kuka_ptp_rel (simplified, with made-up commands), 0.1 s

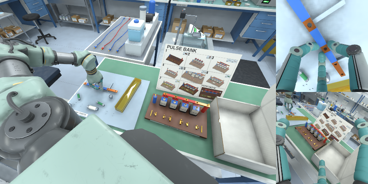R joints -12 32 58 140 -88 99 -143, 279 -275 332, 52 84 -12, 84 -53 -11, 142, tips 0 -82 147, 71 41 147, -71 41 147. L joints 90 89 -121 96 -114 66 13, 324 583 29, 5 2 -100, 93 36 5, 20, tips 0 22 147, 12 -8 147, -15 -9 146. Torso joints 451. Base. Head 39 51. Camera 82 49 631, 49 39 -78, 62 -78 0

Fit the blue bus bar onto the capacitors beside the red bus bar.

L: GRIP(0.5)
L: SET_thumb({thumb_x 0.0, thumb_y -11.2, thumb_z -7.1})
L: SET_index({index_x -12.4, index_y 7.9, index_z -10.6})
L: SET_middle({middle_x 12.8, middle_y 7.2, middle_z -10.9})
